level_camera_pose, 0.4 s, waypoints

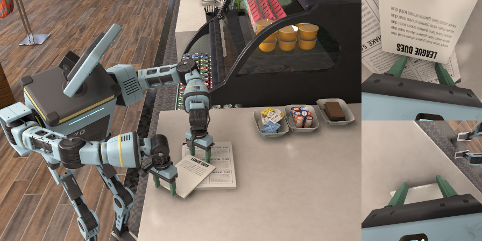R -140 1020 1028, 0 100 -1, -77 1 64, 73. L 7 1019 1206, 0 100 0, -77 0 64, 72. Camera 1049, -4 56 83, 100 8 0
R465755507500600499423501564073 L502755551500600500423500564072

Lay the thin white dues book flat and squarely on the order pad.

R458745505501600500423500563095 L502751550499600500423499564084
